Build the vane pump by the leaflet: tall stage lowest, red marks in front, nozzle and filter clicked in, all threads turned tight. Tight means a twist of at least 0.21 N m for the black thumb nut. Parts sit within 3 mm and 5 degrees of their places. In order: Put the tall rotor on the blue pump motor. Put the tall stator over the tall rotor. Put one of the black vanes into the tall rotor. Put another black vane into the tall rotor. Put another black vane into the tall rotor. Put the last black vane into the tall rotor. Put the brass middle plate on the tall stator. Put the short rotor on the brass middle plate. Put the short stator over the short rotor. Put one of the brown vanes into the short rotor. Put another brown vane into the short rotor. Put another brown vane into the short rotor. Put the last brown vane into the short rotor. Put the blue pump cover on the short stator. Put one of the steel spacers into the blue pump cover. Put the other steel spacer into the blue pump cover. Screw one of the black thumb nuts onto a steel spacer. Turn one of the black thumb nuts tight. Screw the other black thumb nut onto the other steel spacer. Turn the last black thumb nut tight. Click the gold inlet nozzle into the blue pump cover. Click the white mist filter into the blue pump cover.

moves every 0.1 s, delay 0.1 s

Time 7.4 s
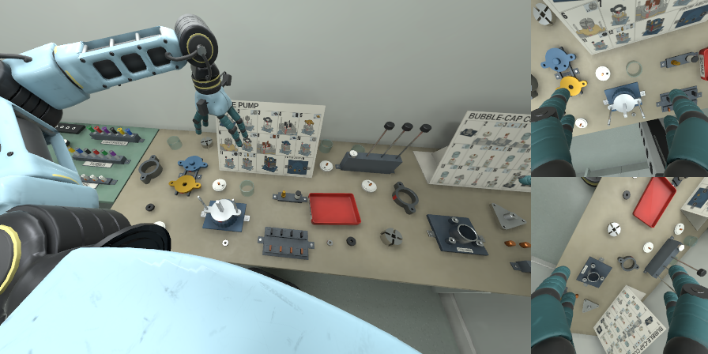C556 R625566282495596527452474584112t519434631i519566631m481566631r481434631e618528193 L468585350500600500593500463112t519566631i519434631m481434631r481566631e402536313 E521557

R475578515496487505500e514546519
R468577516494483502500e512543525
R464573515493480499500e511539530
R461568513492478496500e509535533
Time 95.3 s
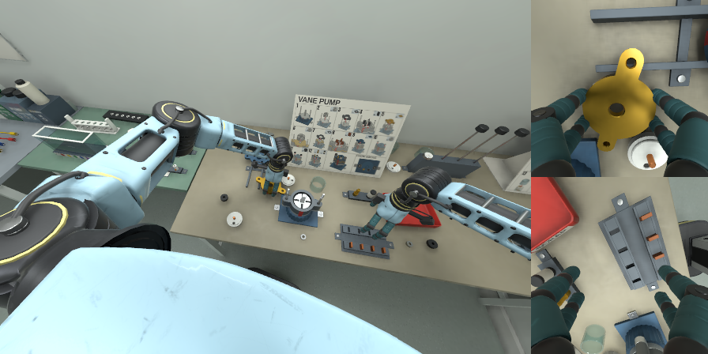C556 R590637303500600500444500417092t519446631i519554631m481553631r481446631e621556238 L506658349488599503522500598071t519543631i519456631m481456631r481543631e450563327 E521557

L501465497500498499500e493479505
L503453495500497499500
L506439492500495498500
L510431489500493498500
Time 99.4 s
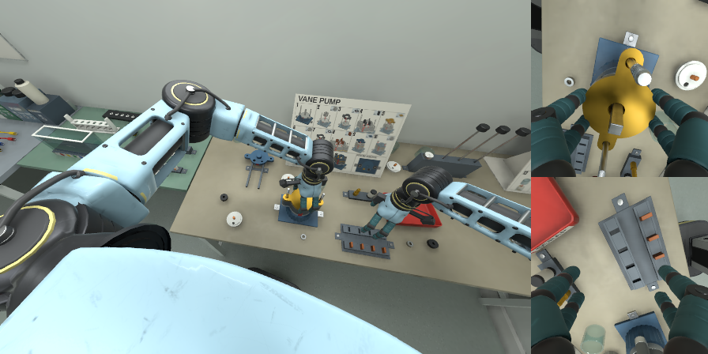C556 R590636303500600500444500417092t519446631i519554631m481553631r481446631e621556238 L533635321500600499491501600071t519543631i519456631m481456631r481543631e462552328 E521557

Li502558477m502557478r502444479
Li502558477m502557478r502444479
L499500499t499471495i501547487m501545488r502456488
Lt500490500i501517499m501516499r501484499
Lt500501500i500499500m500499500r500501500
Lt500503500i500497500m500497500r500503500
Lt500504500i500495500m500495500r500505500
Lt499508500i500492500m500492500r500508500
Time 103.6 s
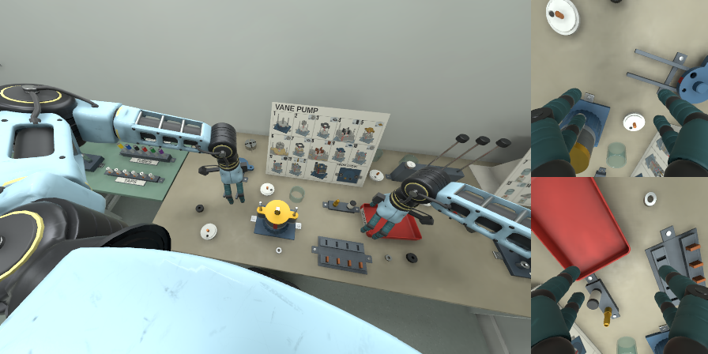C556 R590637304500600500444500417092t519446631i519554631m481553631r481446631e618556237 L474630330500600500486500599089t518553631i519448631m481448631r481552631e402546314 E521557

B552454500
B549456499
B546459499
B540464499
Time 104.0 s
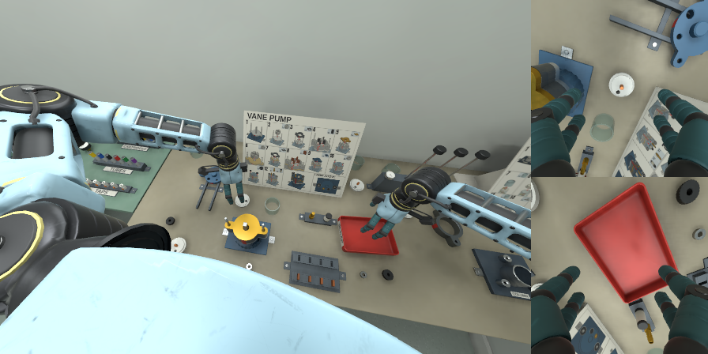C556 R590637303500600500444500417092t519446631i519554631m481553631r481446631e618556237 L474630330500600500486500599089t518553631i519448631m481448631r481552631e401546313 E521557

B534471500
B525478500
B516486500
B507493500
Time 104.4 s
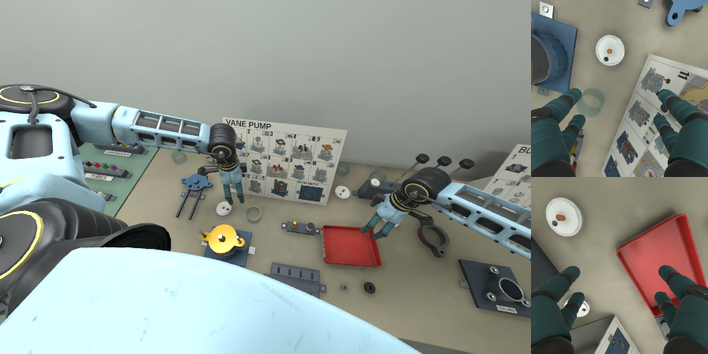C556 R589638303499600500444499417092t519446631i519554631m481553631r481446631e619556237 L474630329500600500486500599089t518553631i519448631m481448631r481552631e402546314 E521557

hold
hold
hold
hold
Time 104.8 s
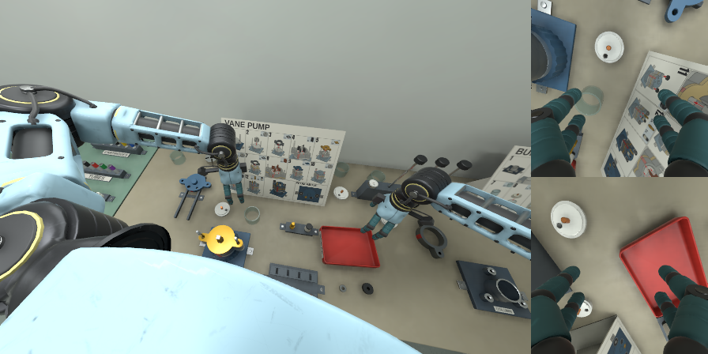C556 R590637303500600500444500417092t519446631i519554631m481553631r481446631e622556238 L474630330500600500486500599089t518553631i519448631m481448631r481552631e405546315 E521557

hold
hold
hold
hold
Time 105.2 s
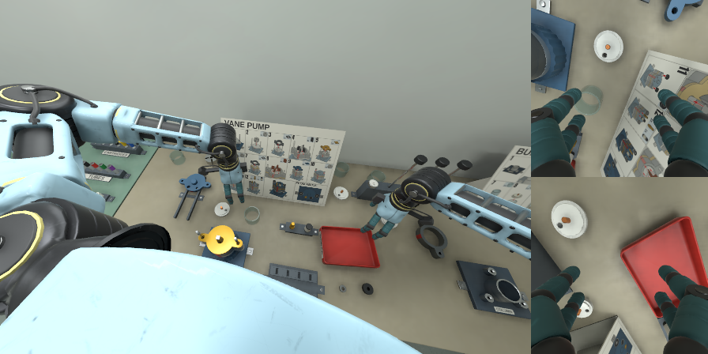C556 R590637303500600500444500417092t519446631i519554631m481553631r481446631e621556238 L474630330500600500486500599089t518553631i519448631m481448631r481552631e404546315 E521557

hold
hold
R509500498500501500500 L490500500t500493500i500506500m500505500r500494500
R519500496500503500500 L479500501t500487500i500512500m500511500r500488500
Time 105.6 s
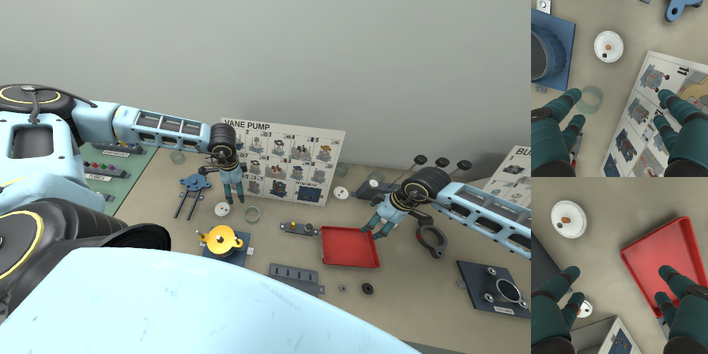C556 R590637303500600500444500417092t519446631i519554631m481553631r481446631e621556238 L474630330500600500486500599089t518553631i519448631m481448631r481552631e404546315 E521557

R536501493500507500500 L461499503500499500500t500487500i500512500m500511500
R549501491500511500500 L446499505t500494500i500505500m500510500r500490500
R560503490500515500500 L435500509500498500500t500496500i500505500m500504500r500495500
R567504489500517499500 L430501514i500502500m500501500r500499500
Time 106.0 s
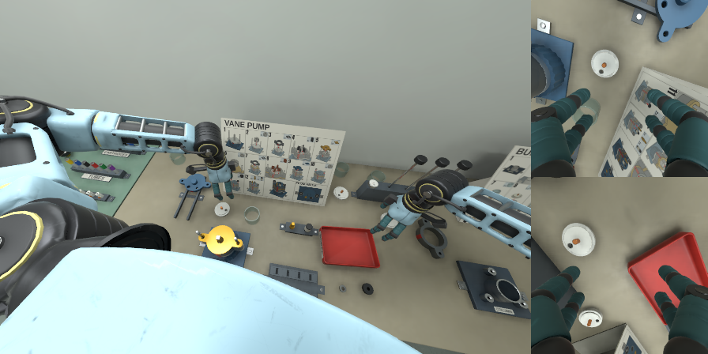C556 R600638302499600500438499421092t519446631i519554631m481553631r481446631e622556234 L463630331501600500485500599066t518540631i519458631m481459631r481541631e397547309 E521557

R571505488500519499500 L431503523500498501500t500490499i500515499m500512499r500488499
R573506488500520499500 L434505533500498501500t500499500i500501500m500501500r500499500
R572508488501521499500 L443507545500497501500i500501500m500501500
R571512488501520499500 L452510554i500496500
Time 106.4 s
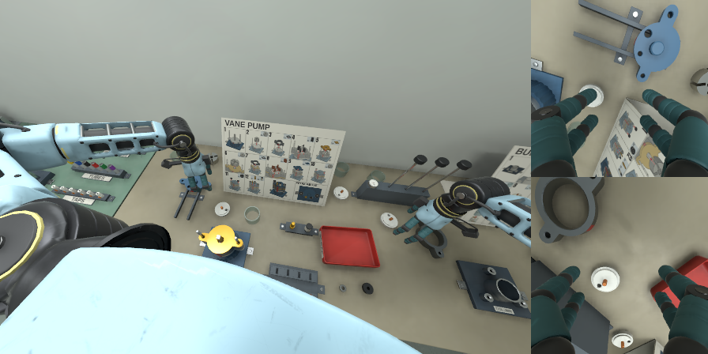C556 R622639299499600500424499435092t519446631i519554631m481553631r481446631e624555229 L443631339501600500484500599054t518535630i519465631m481464631r481535631e387548295 E521557

R568518489500519499500 L465515562501497501500
R562522490500516499500 L477520567t500501500e526497541
R550524491500513499500 L491525569501498501500i500499500
R537521493500509499500 L502529569501498501500
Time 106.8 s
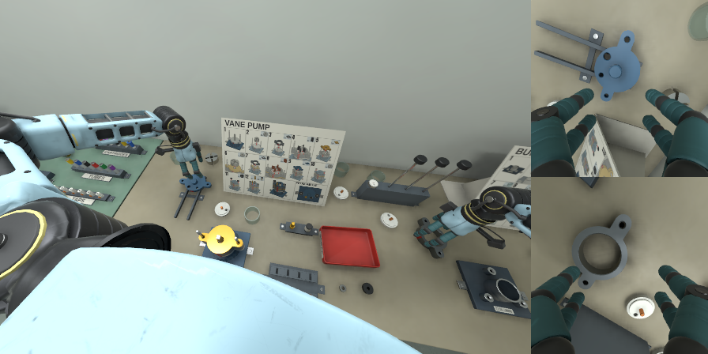C556 R642645296499600500413499450092t519446631i519554631m481553631r481446631e624557228 L432636357501600499481501598060t518538631i519462631m481462631r481538631e390548299 E521557

R523515495 L511530567
L515530563502498501500
R504503498501501499500 L516526553
L514521541
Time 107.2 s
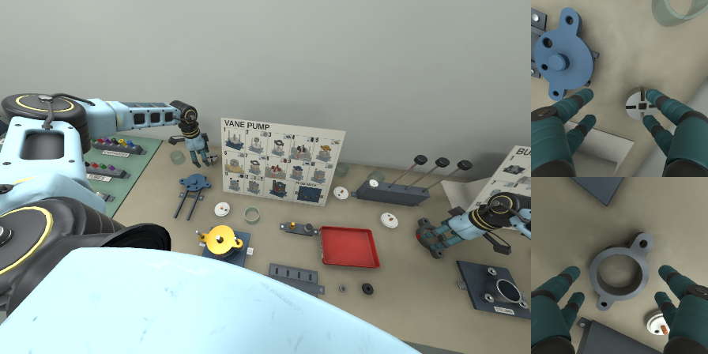C556 R649649294500600499410499456092t519446631i519554631m481553631r481446631e622560231 L434645377500600498479502598060t518538631i519462631m481462631r481538631e404550315 E521557

L511514525502499500500
hold
L504503505
hold
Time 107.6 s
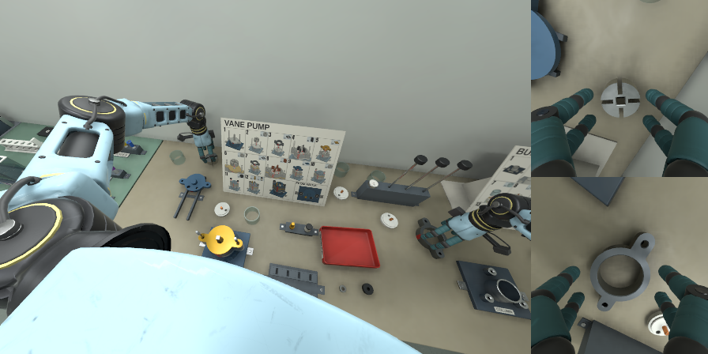C556 R649649294500600500410500456092t519446631i519554631m481553631r481446631e622560230 L437649385500600499478500598060t518538631i519462631m481462631r481538631e416556321 E521557

hold
hold
L501503499500498500500
L501507499500496500500
L501512499500495499500
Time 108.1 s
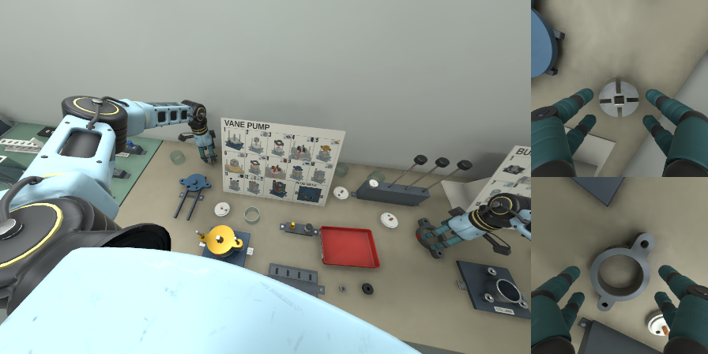C556 R649649294500600500410500456092t519446631i519554631m481553631r481446631e622560230 L437650386500600500477500597060t518538631i519462631m481462631r481538631e416556322 E521557

L501516499501495499500
L500518499
L500518499
L500513499500499500500
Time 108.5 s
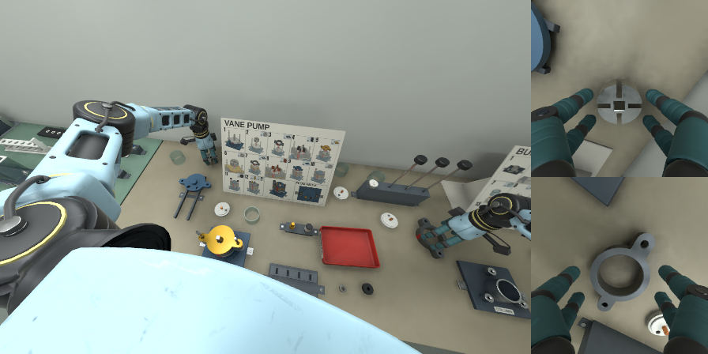C556 R649649294500600500410500456092t519446631i519554631m481553631r481446631e622560230 L437654386501600500473500596060t518538631i519462631m481462631r481538631e418559322 E521557

hold
hold
hold
hold
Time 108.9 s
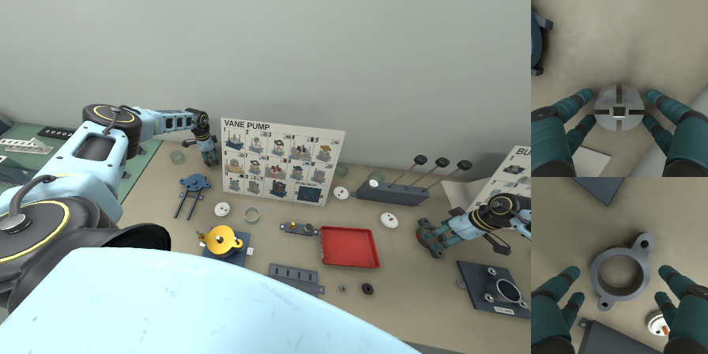C556 R649649294500600500410500456092t519446631i519554631m481553631r481446631e622560230 L437657386501600500472500596060t518538631i519462631m481462631r481538631e420561323 E521557

Lt500495500i500505500m500505500r500495500
hold
Lt500495500i500505500
Lt500495500i500505500m500505500r500495500
Lt500495500i500505500m500505500r500495500
Lt500495500i500505500m500505500r500495500
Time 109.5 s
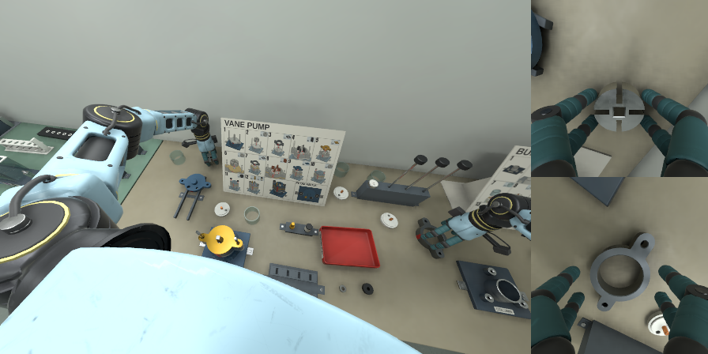C556 R649649294500600500410500456092t519446631i519554631m481553631r481446631e622560230 L437657386501600500472500596050t518533631i519467631m481467631r481534631e420561323 E521557

Lt500501500i500501500m500505500r500495500
Lt500501500i500499500m500501500r500495500
Lt500499500i500501500r500499500
Lt500485497i500522495m500521494r500479494
Lt500471490i500542482m500541481r500460481
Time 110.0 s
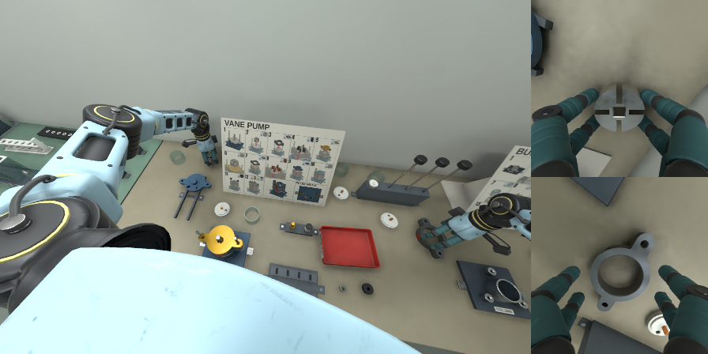C556 R649649294500600500410500456092t519446631i519554631m481553631r481446631e622560230 L437657386501600500472500596048t518532631i519467631m481470632r481529632e420561323 E521557

Lt500463483i500552469m500552467r500449467
L499497498m500550468r500450468
L499490495t499466484m500549469r500452469
L499479490501501500500i500551469
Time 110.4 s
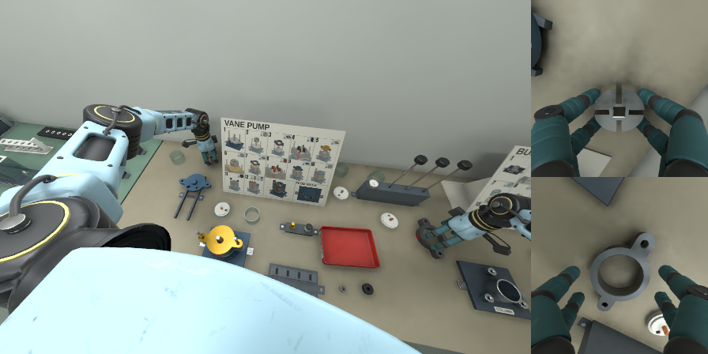C556 R649649294500600500410500456092t519446631i519554631m481553631r481446631e622560230 L437657385501600500472500596041t519528630i519470631m481473631r481526630e420561322 E521557

L498466478500502500500
L498456465500503500500
L497449452500504500500
L497447444500505500500
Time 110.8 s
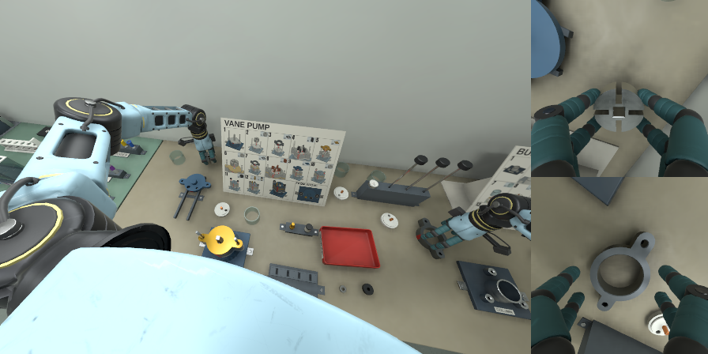C556 R649649294500600500410500456092t519446631i519554631m481553631r481446631e622560230 L437650381500600500474500596041t519528630i519470631m481473631r481526630e412555319 E521557

L499447439500506500500
L502450437499506500500
L511455436499506500500
L520461435499506500500
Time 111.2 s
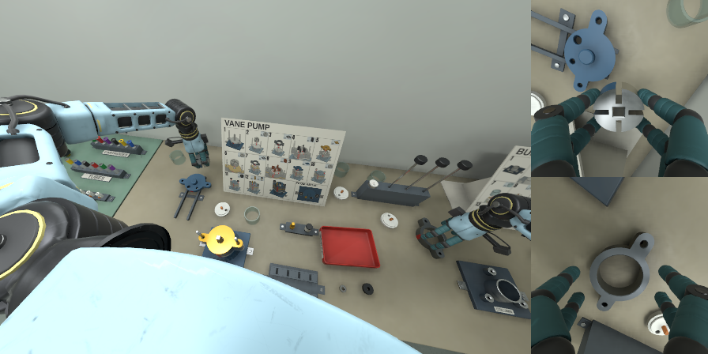C556 R649649294500600500410500456092t519446631i519554631m481553631r481446631e623560230 L436635364500600501479499598041t519528630i519470631m481473631r481526630e396547307 E521557

L532470436499507500500
L543478440499507500500
L553485447499507500500
Re500501502 L562489455499507499500e518492526
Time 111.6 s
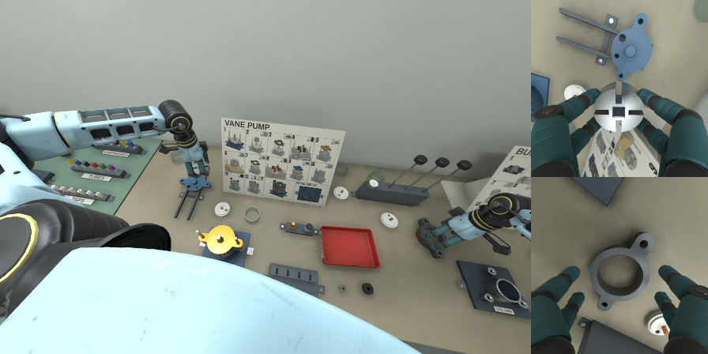C556 R649649294500600500410500456092t519446631i519554631m481553631r481446631e623560231 L444625346500600501485499599041t519528630i519470631m481473631r481526630e389547297 E521557

Re500497504 L569492467499506499500
R500501499 L573495477499506499500
R500508499 L574496487499505500500
R500516499 L573498493500505500500
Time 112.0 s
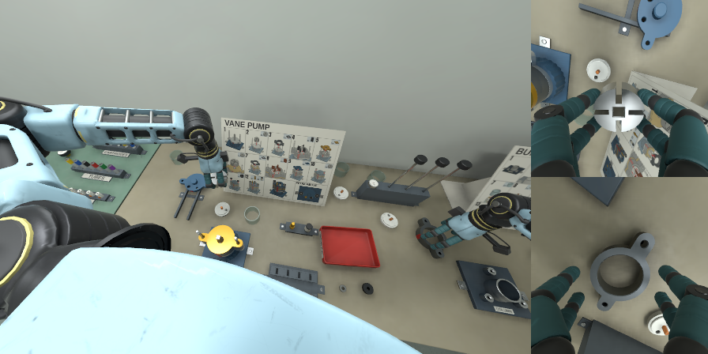C556 R649649294500600500410500456092t519446631i519554631m481553631r481446631e623560231 L463622334500600501492499600041t519528630i519470631m481473631r481526630e395544307 E521557

R499522499 L564498496500504499500
R499523498 L551499498500503499500
R499516499500500500500 L533498498
R499509498
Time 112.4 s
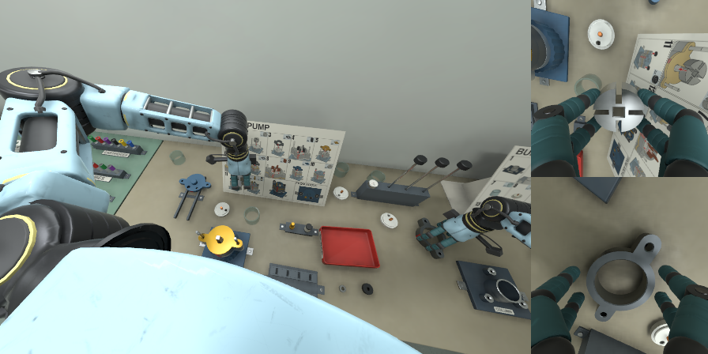C556 R649655294500600500410500456092t519446631i519554631m481553631r481446631e621562233 L483622333500600501496499600041t519528630i519470631m481473631r481526630e411542320 E521557

hold
R498500499
hold
hold
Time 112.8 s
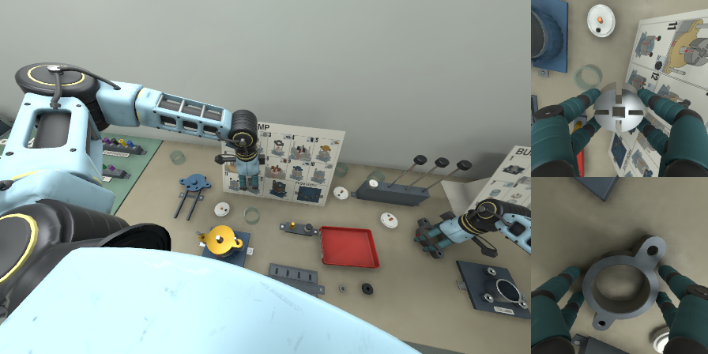C556 R649658294500600500410500456092t519446631i519554631m481553631r481446631e621563234 L487622333500600500497500600041t519528630i519470631m481473631r481526630e416542322 E521557

Rt500506500i500496500m500495500r500504500
hold
Ri500496500m500495500
Rt500506500i500496500m500495500r500504500
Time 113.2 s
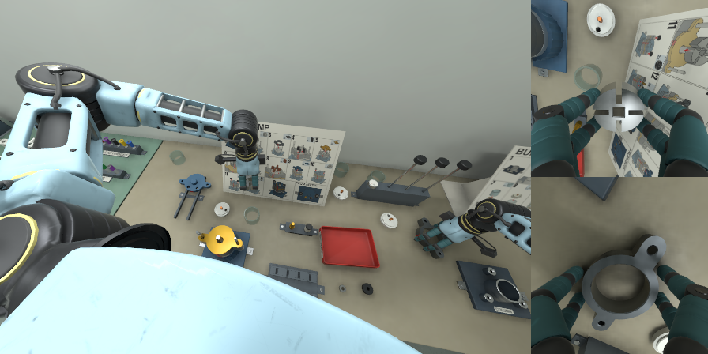C556 R649658294500600500410500456084t519451631i519551631m481550631r481449631e621563234 L488622333500600500497500600041t519528630i519470631m481473631r481526630e416542322 E521557

Rt500506500i500495500m500495500r500504500
Rm500495500r500504500
Rt500501500i500495500m500499500r500504500
Ri500495500r500504500
Ri500501500r500504500
Ri500499500r500500499
Rt500516500i500477499m500476499r500522499
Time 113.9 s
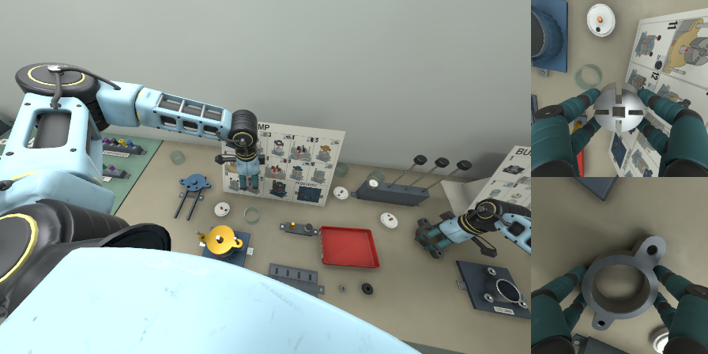C556 R649658294500600500410500456074t519456631i519546631m481546631r481455631e621563234 L488622333500600500497500600041t519528630i519470631m481473631r481526630e416542322 E521557

Rt500531495i500454490m500454490r500544490 Lt499467485i501551468m501549468r501452470
R499497499t500541489i500440478m500440478r500558479
R496491499500499500500r500557478
R491483500500497500500i500442477 Li501551469m501549469r501452470
R478473502500492500500i500441477m500441477
R464466503500487500500
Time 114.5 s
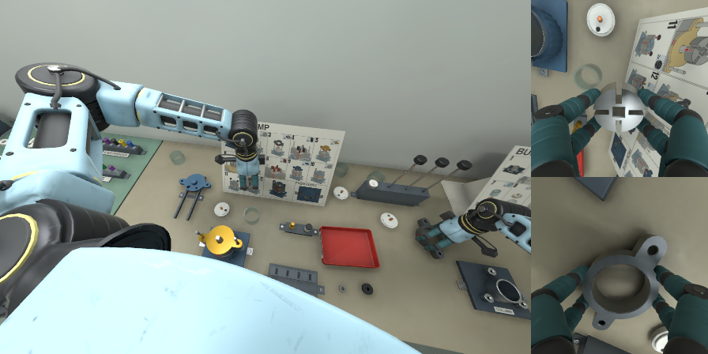C556 R648657294500600500411500455070t520458631i519545631m481545631r481458631e621563233 L487622333500600500497500600041t519528630i519470631m481473631r481526630e415542322 E521557

R451461504500482500500
R443461504500479500500
R440463505500478500500
R441467505500479500500 Li501551468m501549469r501452470
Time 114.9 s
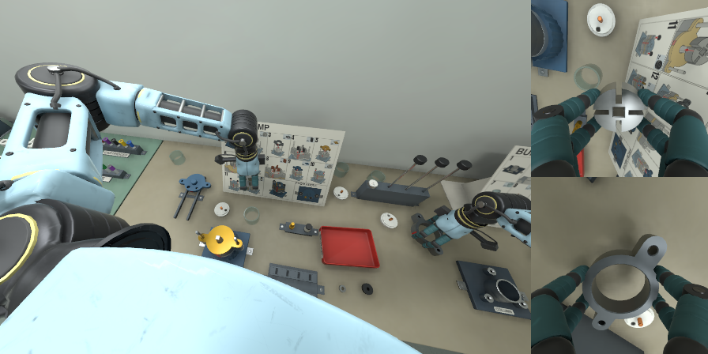C556 R637647295500600500419500442070t520458631i519545631m481545631r481458631e623557228 L487622333500600500497500600041t519528630i519470631m481473631r481526630e415542322 E521557

R449473504500483501500
R460479503500488501500
R474486501 Li501551468m501549468r501452470
Li501551468m501549468r501452470
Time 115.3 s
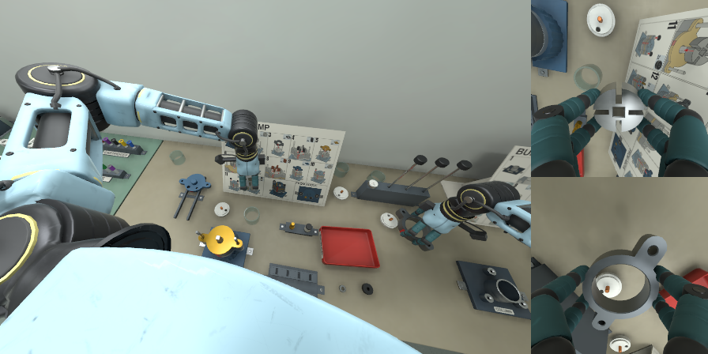C556 R621639297500600500431500427070t520458631i519545631m481545631r481458631e624555225 L488622333500600500497500600041t519528630i519470631m481473631r481526630e416542322 E521557

Li501551468m501549468r501452470
Li501551468m501549468r501452470
R498497499 Li501551468m501549468r501452470
Li501551468m501549468r501452470
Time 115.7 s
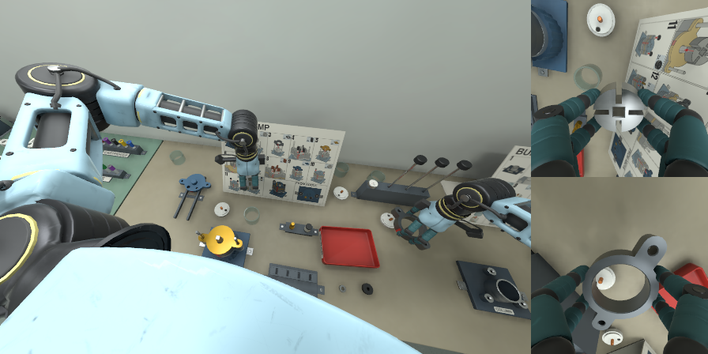C556 R618637297500600500433500426070t520458631i519545631m481545631r481458631e624554226 L488622333500600500497500600041t519528630i519470631m481473631r481526630e415542322 E521557

Li501551468m501549469r501452470
Li501551468m501549469r501452470 B495505500
Li501551468m501549468r501452470 B488512500
Li501551468m501549468r501452470 B478522500
Li501551468m501549469r501452470 B470530501
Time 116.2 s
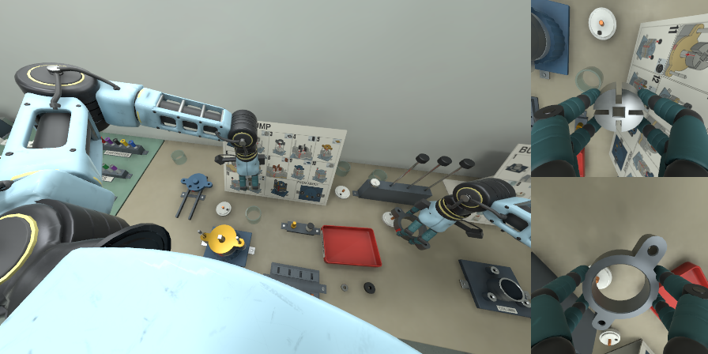C556 R616638297499600500433499426070t520458631i519545631m481545631r481458631e623554225 L487622332500600500497500600041t519528630i519470631m481473631r481526630e415542322 E521557

Li501551468m501549469r501452470 B462538501
Li501551468m501549469r502452471 B457543501
Li501551468m501549469r502452471 B453547500
Li502551468m502549469r502452471 B452548500
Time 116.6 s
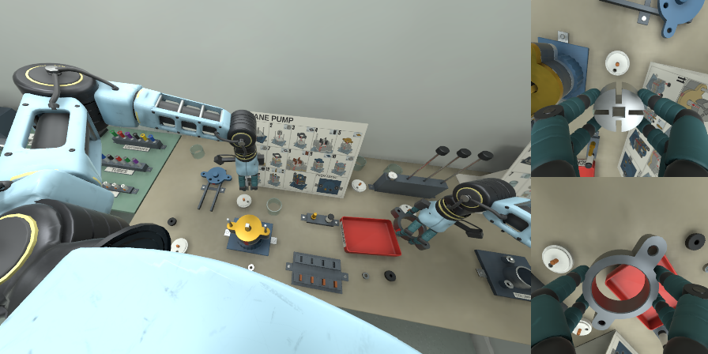C556 R617637297500600500433500426070t520458631i519545631m481545631r481458631e627554227 L487622332500600500497500600041t519528630i519470631m481473631r481526630e418542323 E521557

Li502551468m502549469r502452471 B452548500
Li502551468m502549469r502452471 B454546501
Li502551468m502549469r502452471 B458543501
Li502551468m502549469r502452471 B463537500
